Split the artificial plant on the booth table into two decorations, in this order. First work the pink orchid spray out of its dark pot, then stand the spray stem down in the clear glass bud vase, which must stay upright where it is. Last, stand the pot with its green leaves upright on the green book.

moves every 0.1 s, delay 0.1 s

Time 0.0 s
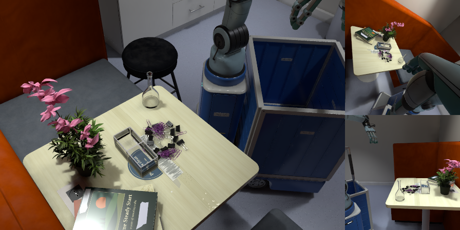C547 R609614448500600500400500508114t518487647i525624648m505625649r485625645l467623622e581572540

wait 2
Ri501500500r500488501l500497501
Ri502500500m502500500r500451492l502474508
Ri503500500r502430465l507437495
Rm502500500r503441437l509428462
Rr503472444l506453446
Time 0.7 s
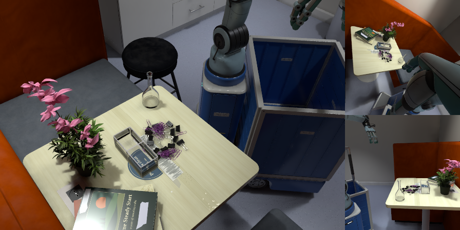C547 R609614448500600500400500508114t518487647i528624649m506625649r486562623l471575626e581572540

Rm501500500r501495470l502487457
Rl499502481
Ri500499500r500500498l500501493
R491500498499502501500t500503501i500494501m500496500l501501497
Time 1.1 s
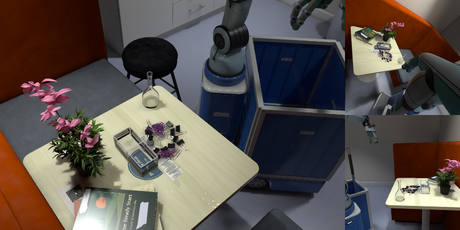C547 R609614448500600500400500508114t518487647i528624648m507625649r488548580l474546574e581572540

R477500493497505503500t500507501i500491501m500493500l501500498
R460501488495509504500t500510501i500489500m500490500
R446502485494511506500t500511500i500489500m500489500
R438502483493513507500t500510500i500490500m500489500
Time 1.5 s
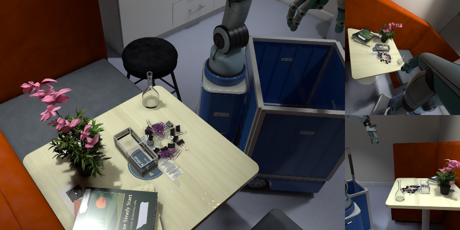C547 R603614446498600498401498512104t518494648i528614650m507618649r488547579l475546571e580572541

R434503481492514508500t500510500i500490500m500489500
R432504480491514508500t500511500i500490500m500489500
R432505480491515508500t500511500i500489500m500489500
R432506480491515508500t500511500i500490500m500489500
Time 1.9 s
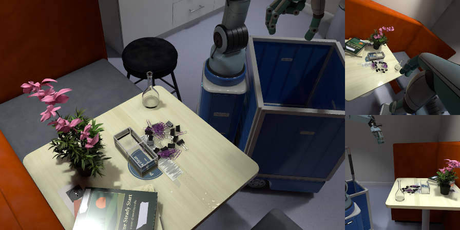C547 R583615440490599491404493527077t518507648i528601649m507603649r488547579l475546571e577572541

R432507480491515509500t500510500i500495500m500495500
R432508480492515509500t500503500i500497500m500495500
R432509480492514509500t500502500m500497500
R432510480492514509500t500501500i500497500
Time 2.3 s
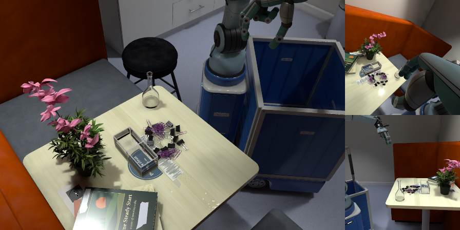C547 R562617434480597485410488542056t518519648i528592649m507594649r488547579l475546571e575573539

R433511480491514509500t500511499i500494499m500495499r500501497l500501498
R433512479491515509500t500502500i500501500m500499500r500501500l501500500
R433512479491515508500i500502500r500500501l500500501
R433513479491515508500
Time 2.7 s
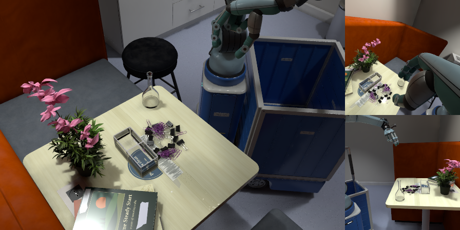C547 R540620428469593480419485557046t518525648i528588649m507589649r488548577l475547570e574574533

R433514479491515508500m500501500
R433515479491515509500
R433516479492515509500
R433517479492514509500
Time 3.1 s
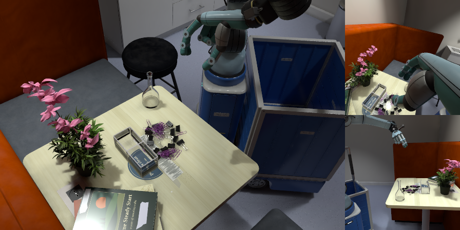C547 R519624421459588478430485570052t518521648i528591649m507591649r488548579l474547571e570576524

R434518479492514509500
R434519479491514509500
R434520479491515508500
R434521479491515508500
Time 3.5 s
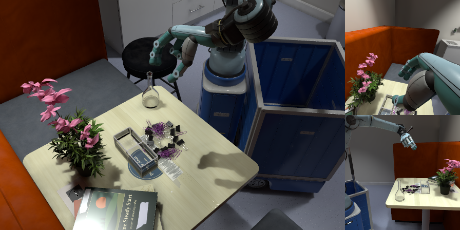C547 R498629415448582478443486581052t518521648i528591649m507591649r488548579l474547571e565580512

R434522479491515508500
R435524479492514509500
R435525480492514509500
R436527480492514509500
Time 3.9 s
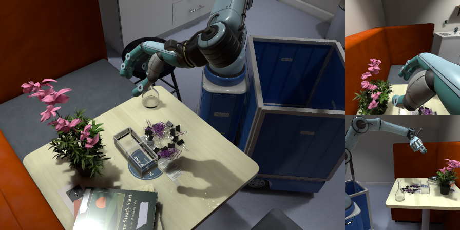C547 R476636409438576480458490590052t518521648i528591649m507591649r488548579l474547571e556587498

R437529481491514508500
R440530482492513507500
R445529485494510506500
R454526488496507504500
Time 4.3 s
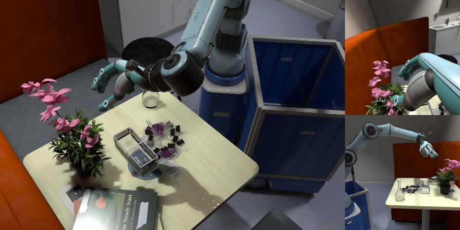C547 R456644403429569484473495596052t518521648i528591649m507591649r488548579l474547571e545598485

R464523491
R476517495
R487510497
hold
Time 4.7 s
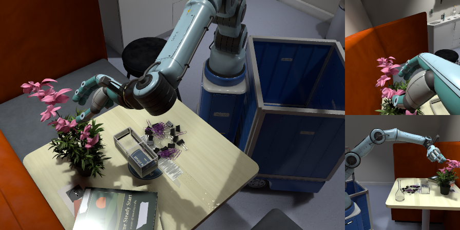C547 R443652400426566486480497598052t518521648i528591649m507591649r488548579l474547571e538606477

hold
hold
hold
R489510497500499501500
R479519495
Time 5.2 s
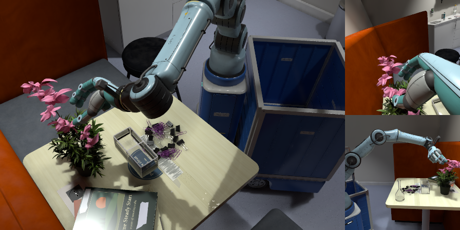C547 R442653399426566486480498598052t518521648i528591649m507591649r488548579l474547571e537607477

R473526493
R474524494
R479519495
R483515497
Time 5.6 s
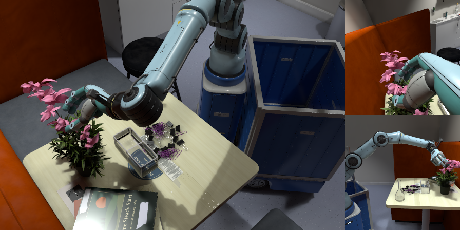C547 R435659398426565486479497598052t518521648i528591649m507591649r488548579l474547571e533612474

R490509498
R495506499
hold
hold
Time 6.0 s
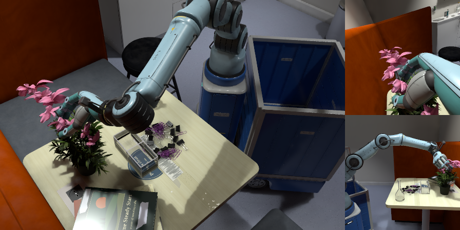C547 R431663397426565486479497598052t518521648i528591649m507591649r488548579l474547571e530615472

hold
R499500500t500504500i500497500m500497500
Rt500508500i500493500m500493500
Rt500510500i500490500m500490500
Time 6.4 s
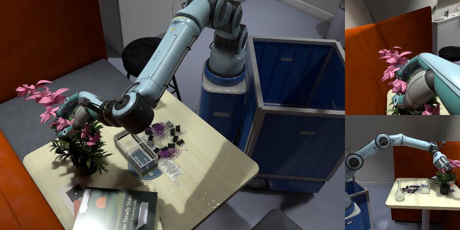C547 R430663397426565486479497598049t518523648i528589649m507589649r488548579l474547571e530615472

Rt499511500i500489500m500489500
R500500500t499504500i500489500m500489500
Rt500497500i500489500m500499500
Rt501506498i500499499m500498498r500500499l501500499
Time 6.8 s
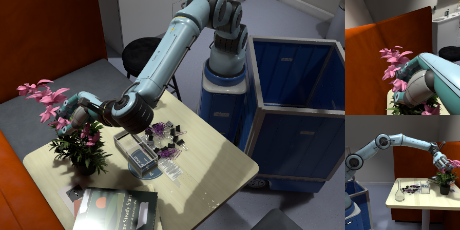C547 R430663397426565486479497598030t518530649i528575649m508579650r488548579l474547571e530615472

Rt502518495i499498498m500495497r500500497l501500497
Rt502526493i499495497m499490496r500500496
Rt502524493i499493497m499487495l501500497
Rt502523493i499492497m499486495r500500497l501501497
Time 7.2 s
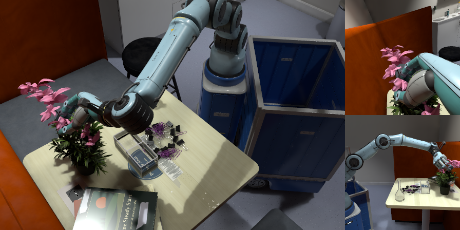C547 R430664397426565486479497598025t518534647i528573648m507580649r488548576l475547569e530615472

Rt502523493m500485495r500500497l501501497
Rr500500497l500500497
Ri499493498r500501497l500500497
Ri499493498r500501497
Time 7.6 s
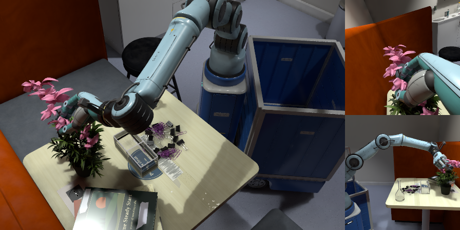C547 R430664397426565486479497598021t517536647i527572647m508578648r488548572l475547565e530615472

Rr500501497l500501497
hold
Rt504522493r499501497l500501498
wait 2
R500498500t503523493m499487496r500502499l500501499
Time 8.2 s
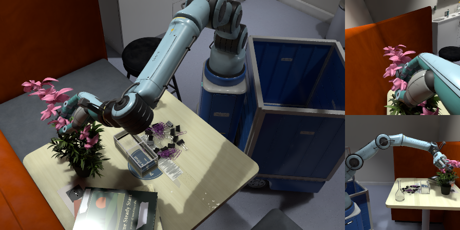C547 R430664397426565486479497598021t517536647i527571647m508578648r488549568l474549561e530615472

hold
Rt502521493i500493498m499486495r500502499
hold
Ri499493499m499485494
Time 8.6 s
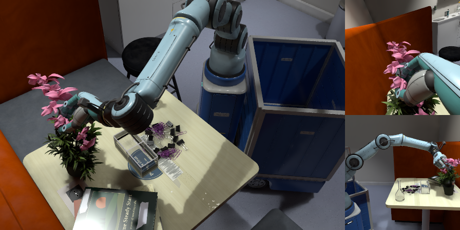C547 R430663397426565486479497598016t519540647i527570647m507577649r488551567l474550561e530615472

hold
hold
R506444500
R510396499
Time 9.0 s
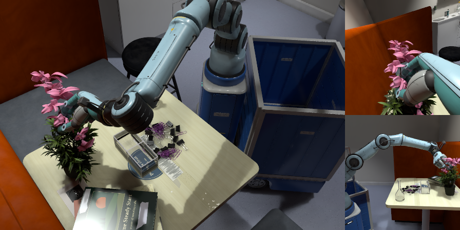C547 R430663397425565486479497598016t519539647i527569648m507576649r488551567l474550560e530615472

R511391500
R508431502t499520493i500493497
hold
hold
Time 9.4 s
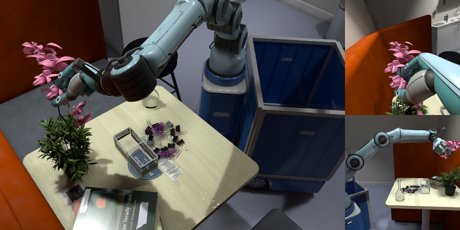C547 R433636396426566485479498598016t520539647i527569648m507576649r488551567l474550560e532612473

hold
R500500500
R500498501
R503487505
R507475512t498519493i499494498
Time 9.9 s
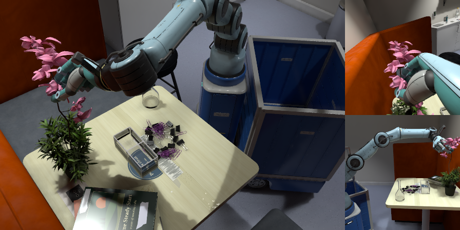C547 R433633397426565486479497598016t519539647i527569647m507576649r488551567l474550560e532612473

R515468526500498499500
R523470540500495498500
R530477552500493498500
R534483558500492497500
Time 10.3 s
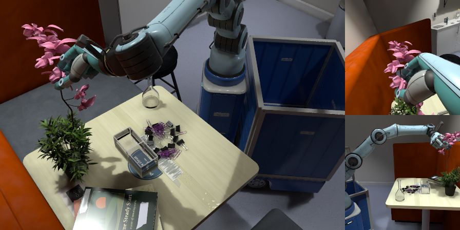C547 R438625405427566483476497597016t519539647i527569647m507576649r488551567l474550560e538599486

R535490561500491497500
R536494563500491496500
R536497564500491496500
R536500564500491496500
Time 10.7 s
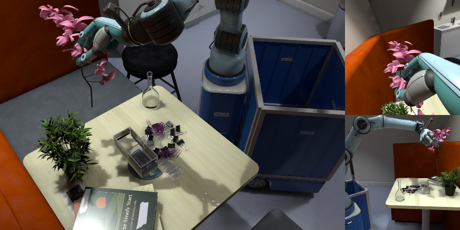C547 R448621420430567477468498595016t519539647i527569647m507576649r488551567l474550560e547586504

R536502563500491496500t497519494m500486494
R536504563501491496500e535474576
R536506563501491496500
R535508563501491496500
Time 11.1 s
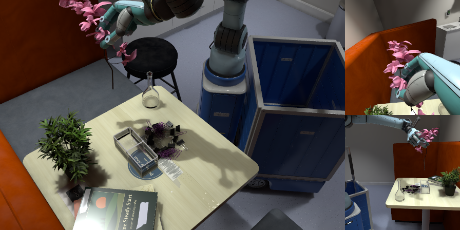C547 R459622440434569470458500591016t518539647i527569647m507576649r488551567l474550560e559576528

R535510562500491496500
R534512561500491496500
R532515555501493497500
R528517549501495497500
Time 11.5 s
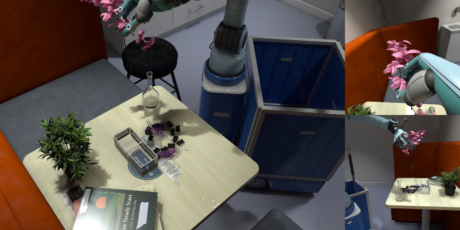C547 R471625459440571463449501586016t518538647i527568647m507576649r488551567l474550560e570572552

R522519536
R515519525
R509515514
hold
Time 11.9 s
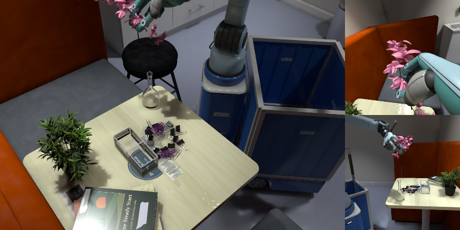C547 R478630472444573461445502583016t518538647i527568647m507576649r488551567l474550560e577573567

hold
R500501501
hold
hold
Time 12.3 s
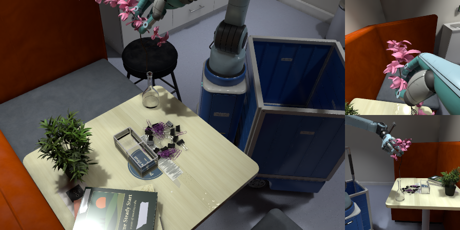C547 R479633473444573461445502584016t518538647i527568647m507576649r488551567l474550560e578573568

Ri500496498m499485493
hold
hold
hold
hold
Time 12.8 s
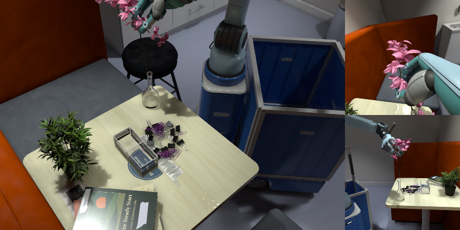C547 R479633473444573461445502584016t518538647i527569647m507575649r488551567l474550560e578573568

R501503497501499499500
R502507495503499497500
R502509495
R501509496502500497500
R500511498
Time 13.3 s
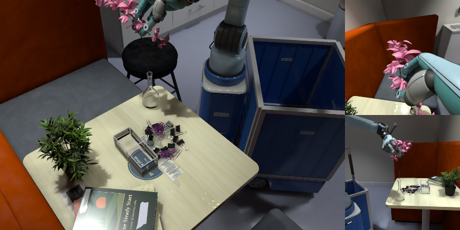C547 R480635472446575463445502583016t518538647i527569647m507575649r488551567l474550560e577573566

R500516499501500499500
R500523500
R500530500
R500535500
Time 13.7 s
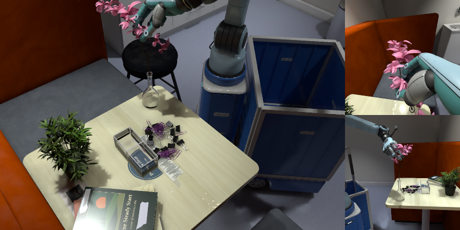C547 R480640472447576463445501583016t518538647i527569647m507575649r488551567l474550560e576573565

R501539501
R501540501
R501539502
R501535502
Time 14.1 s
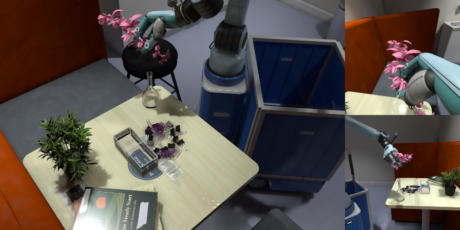C547 R480652472447576464445501583016t518538647i527569647m507575649r488551567l474550560e575573562

R502529502
R502519502
hold
hold
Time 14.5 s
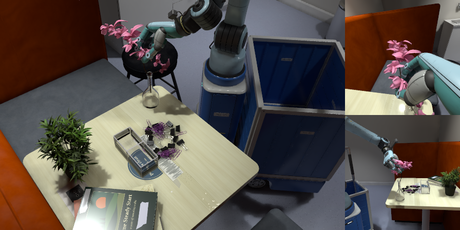C547 R480661472447576463445501583016t518538647i527569647m507575649r488551567l474550560e573574559

hold
R500500500i500497499
hold
Rt498515496i500497500m500489495
R500499500t499505499i500499500m500496499
Rt500499500i500500499m499500500
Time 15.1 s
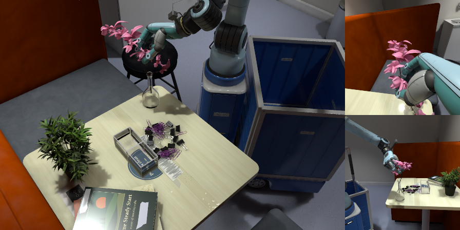C547 R481661473447576463445501583016t518538647i527569647m507576649r488551567l474550560e573574559

Rm500501500
R501499500i500501500
Rt500500499i500502501m500501500
R501498501t500497500i500504501m500503500
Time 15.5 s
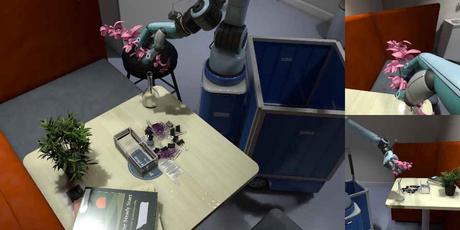C547 R481661473447576463445501583019t518536648i527570647m507577649r488551567l474550560e573574559

R505492504t500492500i500509501m500507500r500498503l501498502
R510485508t500489501i501513501m501510500r500497504l500499504
R518475512t500488501i501515501m501511500r500498508l501497504
R526468514t500488500i501515501m501511500r500499506l501499506
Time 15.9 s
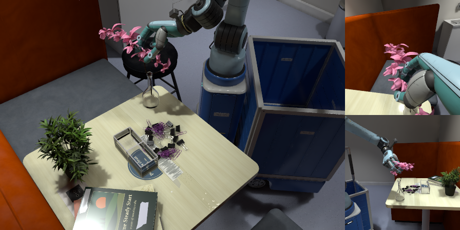C547 R482659474447576463445501583034t518530648i527579648m507584649r488549569l474548562e574574561

R538466508500502502500t500488500i500513501m500511500r500499505l501499503
R548470499500503503500t500488500i500512500m500511500r500499503l500500502
R545480491500504503500t500488500i500511500m500511500r500500502l500500502
R535490487500504503500t500489500i500512500m500511500r500500502
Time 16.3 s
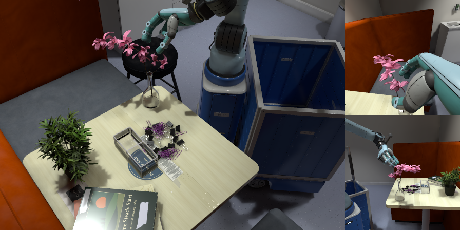C547 R492649476445575464446501584065t517515648i528596649m507598649r488548576l474547567e577574570

R525497486500503502500t500490500i500510500m500509500r500500502l501500502
R520501486500503502500m500505500l501500502
R519501486500503502500
R519501486500503502500l500500501e495506486
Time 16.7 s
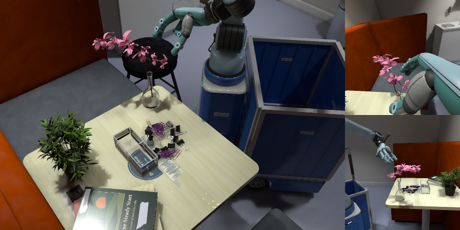C547 R502647472441574466449499586089t517502648i528609649m508610649r488548578l475547570e574574568

R518502484500503502500e496517486
R517504482500503502500e496528486
R516507479500503503500e497535484
R516508478500503503500e497538481
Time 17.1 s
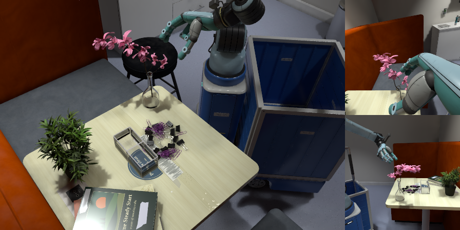C547 R507647468438572469452497588091t517501648i528610649m508610649r488548579l475547571e572578563

R516509477500503503500e498538480
R515511474501503503500e498541474
R513516462502504505500e499549459
R509523450502505506500e499556443
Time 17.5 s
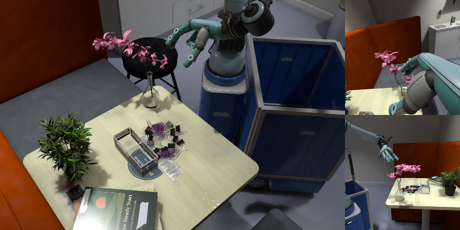C547 R512649461435570471456496590091t517501648i528610649m508610649r488548579l475547571e571589557

R501529441503506507500e499556430
R491532439503506507500e498552425
R481532439504506507500e495544423
R473532440504506506500e493538424
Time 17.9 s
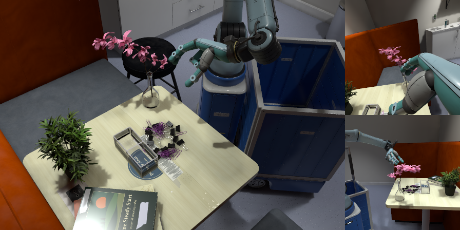C547 R513656444429567478462490592091t517501648i528610649m508610649r488548579l475547571e571606537

R467532441504505506500
R463531443504505505500
R461530444504505505500
R459529446504505505500
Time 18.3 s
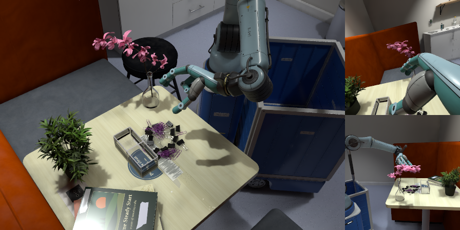C547 R503666426424563487470483594091t517501648i528610649m508610649r488548579l475547571e568617513

R459528448504505504500
R458528451504505504500
R457527453504505504500
R457527456504506504500
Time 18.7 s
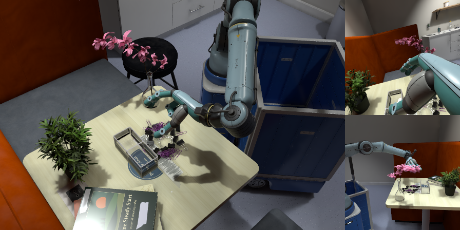C547 R491674411421561495477477595091t517501648i528610649m508610649r488548579l475547571e562627491

R455527458503506504500
R454527461503507504500
R452527465502507504500
R451527471502507504500
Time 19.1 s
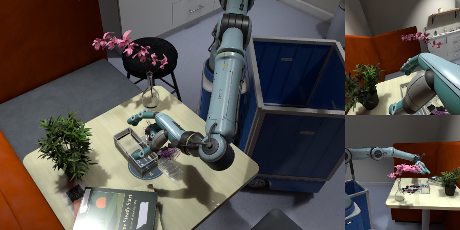C547 R477682398418558504485473595091t517501648i528610649m508610649r488548579l475547571e554640472

R453526479501506504500
R458523487500505504500
R466518494499505504500
R478511498
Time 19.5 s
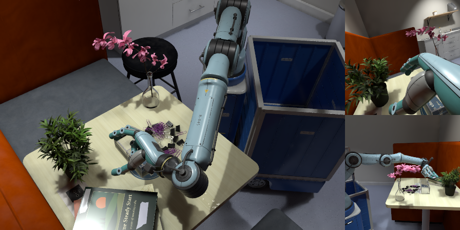C547 R463690391417555511493470595091t517501648i528610649m508610649r488548579l475547571e544654460

hold
hold
hold
hold
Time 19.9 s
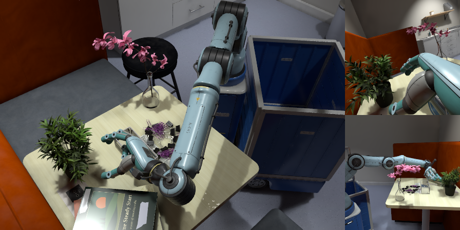C547 R457693390416553513497471596091t517501648i528610649m508610649r488548579l475547571e541659457

R491505502499502501500
R481512503497505503500e486509492
R469520505496508504500
R462525506495509504500
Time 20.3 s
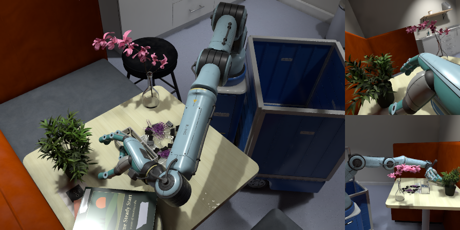C547 R454695391416552515500473596091t517501648i528610649m508610649r488548579l475547571e539660457

R463524506495508503500
R468521505495506502500
R474517505496504501500
R478514504497503501500e486521497
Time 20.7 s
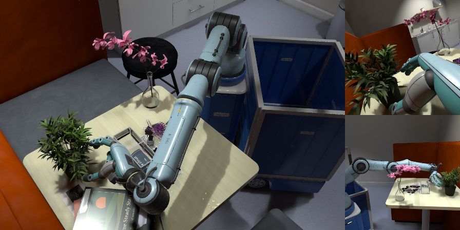C547 R443702393416550519509478597091t517501648i528610649m508610649r488548579l475547571e532668453

R481513503497502500500
R482512502497502500500
R483511502
R484511502497501499500
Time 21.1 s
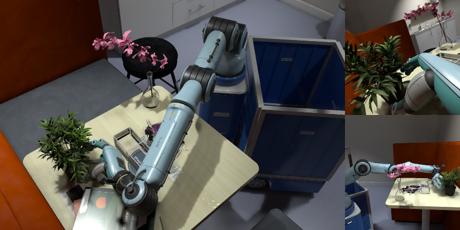C547 R436707394416550520512481598091t517501648i528610649m508610649r488548579l475547571e526675452

R484511503498501499500
R485510502497501499500
R487508502
R489507501
